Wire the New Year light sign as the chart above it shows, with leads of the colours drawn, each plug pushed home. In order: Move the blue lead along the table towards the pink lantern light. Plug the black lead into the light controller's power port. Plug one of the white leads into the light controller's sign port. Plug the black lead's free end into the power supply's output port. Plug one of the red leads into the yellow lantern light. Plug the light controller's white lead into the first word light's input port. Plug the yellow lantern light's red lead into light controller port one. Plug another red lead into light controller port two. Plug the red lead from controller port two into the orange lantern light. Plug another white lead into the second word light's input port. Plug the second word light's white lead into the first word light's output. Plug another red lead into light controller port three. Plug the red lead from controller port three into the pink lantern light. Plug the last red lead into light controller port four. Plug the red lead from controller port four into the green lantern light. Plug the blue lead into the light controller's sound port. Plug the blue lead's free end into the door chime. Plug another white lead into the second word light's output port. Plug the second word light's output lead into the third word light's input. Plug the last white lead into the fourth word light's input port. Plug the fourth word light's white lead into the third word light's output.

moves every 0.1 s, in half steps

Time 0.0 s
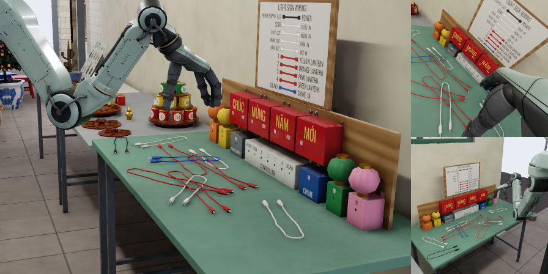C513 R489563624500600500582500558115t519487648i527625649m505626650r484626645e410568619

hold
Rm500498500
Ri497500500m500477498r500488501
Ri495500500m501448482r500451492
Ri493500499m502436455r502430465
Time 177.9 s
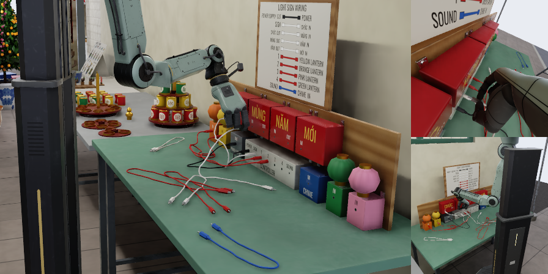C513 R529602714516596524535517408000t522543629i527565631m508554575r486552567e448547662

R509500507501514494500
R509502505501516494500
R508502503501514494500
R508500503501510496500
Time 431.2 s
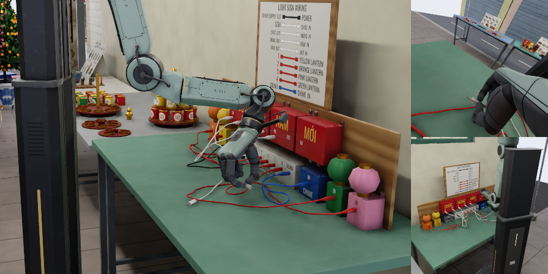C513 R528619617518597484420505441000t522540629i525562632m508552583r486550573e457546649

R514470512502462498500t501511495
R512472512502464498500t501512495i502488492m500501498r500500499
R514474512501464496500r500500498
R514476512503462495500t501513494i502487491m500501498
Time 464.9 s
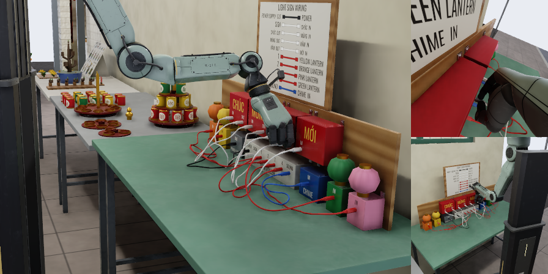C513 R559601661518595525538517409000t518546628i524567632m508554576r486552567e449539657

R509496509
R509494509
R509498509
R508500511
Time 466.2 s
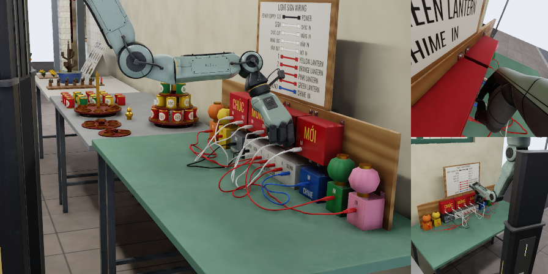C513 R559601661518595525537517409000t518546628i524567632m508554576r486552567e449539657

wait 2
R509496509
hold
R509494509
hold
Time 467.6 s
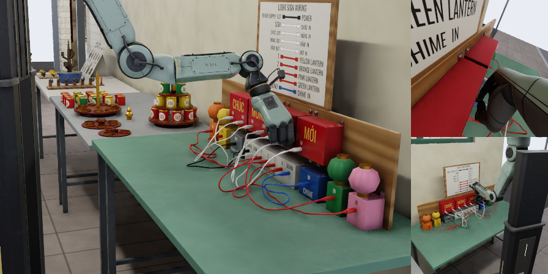C513 R559601661518595525538517409000t518546628i524567633m508554576r486552567e449539657

R509494507502504498500
R509494507501504496500
R509496507501504496500
R509496507499506496500
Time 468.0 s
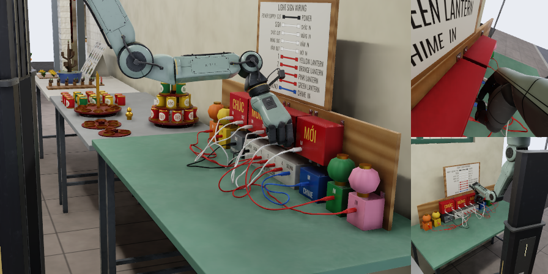C513 R559601661520595525534518408000t518546628i524567633m508554576r486552567e449539657

R509496507500506498500
R509496507502504498500
R511496505501504496500
R511494505501506496500
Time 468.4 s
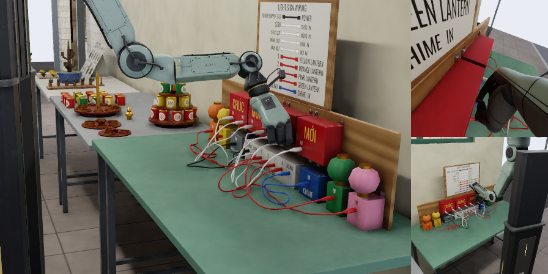C513 R559601661522594525531518406000t518546628i524567633m508554576r486552567e449539657

hold
R511494505500504498500
hold
hold
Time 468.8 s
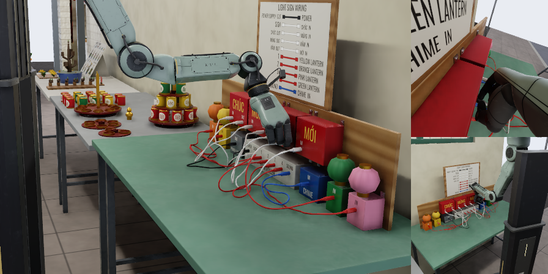C513 R559601662524594524527517405000t517546628i524567633m508554576r486552567e449539658

hold
R511496505
hold
hold
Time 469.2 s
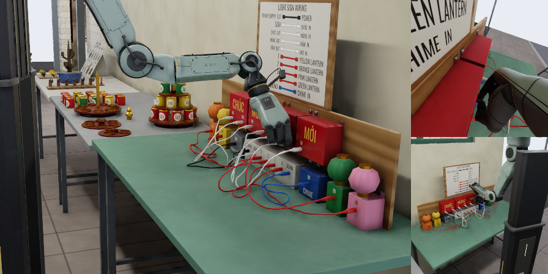C513 R559601662524594524527517405000t517546628i524567633m508554576r486552567e449539658

hold
R511494505t505520488i505477483
R513494504
R513492504
R513492504
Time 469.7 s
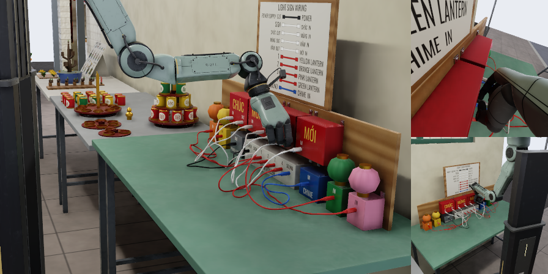C513 R560601662524594524527517405000t516546628i525567633m508554576r486552567e450538658

R515494504
R515496506
hold
hold
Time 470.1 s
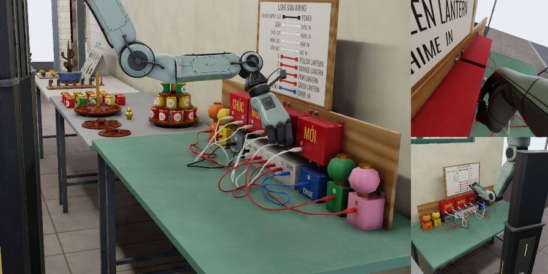C513 R560601661524594524527517405000t515546628i525567633m508554576r486552567e450538658

R513494508
hold
R513492506
R513494506
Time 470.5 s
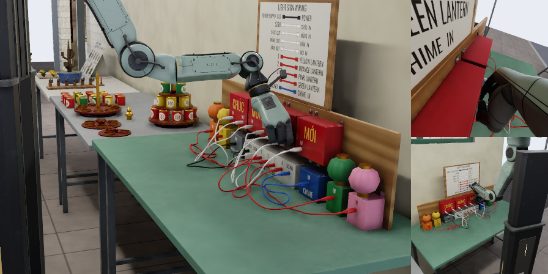C513 R560601662524594524527517405000t516546628i525567633m508554576r486552567e450538658

hold
hold
hold
R504496501
R500498500
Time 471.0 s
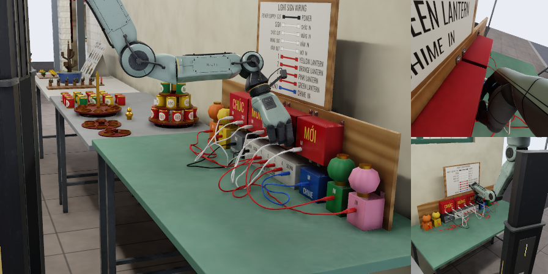C513 R560601662524594524527517405000t516546628i525567633m508554576r486552567e450538658

R495500497
R491500495
R491500495
hold
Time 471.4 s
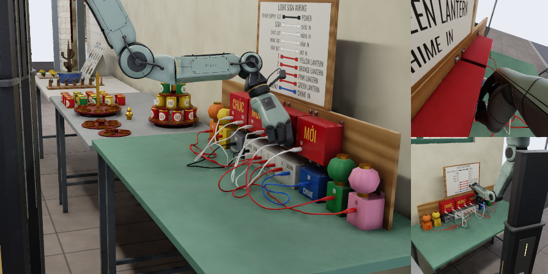C513 R560601662525594524528517406000t517546628i525567633m508554576r486552567e449539658

hold
hold
hold
hold
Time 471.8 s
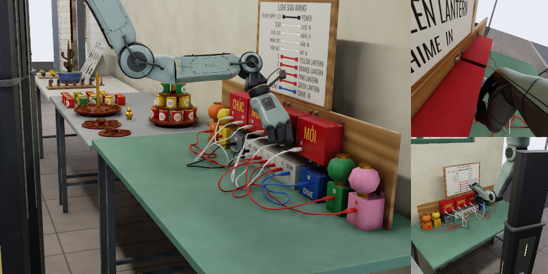C513 R560601662524594524528517406000t517546628i525567633m508554576r486552567e449539658

hold
hold
hold
hold
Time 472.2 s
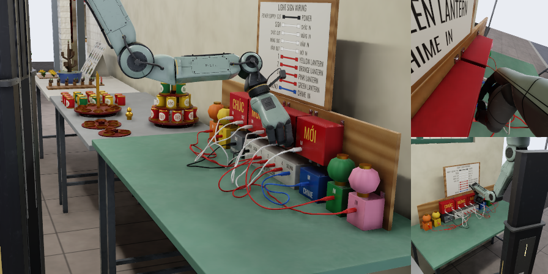C513 R560601662524594524528517406000t517546628i525567633m508554576r486552567e449539658

hold
hold
Rt504513493i503486491
R496500499t500502499i500497499
Rt500499500i501500500
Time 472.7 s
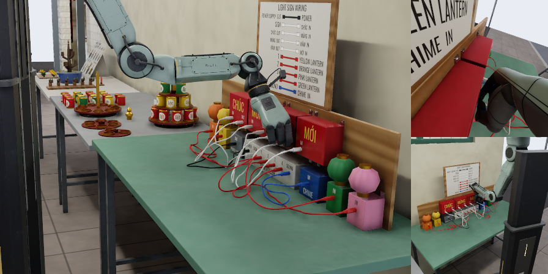C513 R560601662525594524528517405000t517545629i524567633m508554576r486552567e449539658

Ri501501500
Rt500499500
R496500499t500499500i500502500
R487492494t500495500i499505500
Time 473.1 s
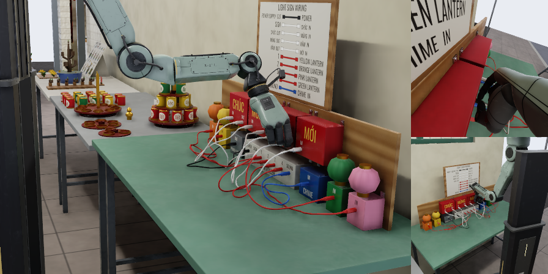C513 R559601661524594524528517405000t517544629i525569633m508554576r486552567e449539657

R474482490t502492500i498509498m500499505r500498505
R463474485t504492500m500498509r500499506
R459472484t504496500m500498509r500499506
R466476487i500501500m500500507r500499506
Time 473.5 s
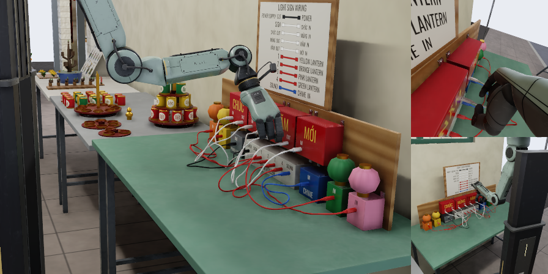C513 R551595658525594524528517405009t521536629i523577631m508552585r486551574e441542655

R477482491m500500505r500498505
R487492494t501500500i500499500r500498505
hold
hold
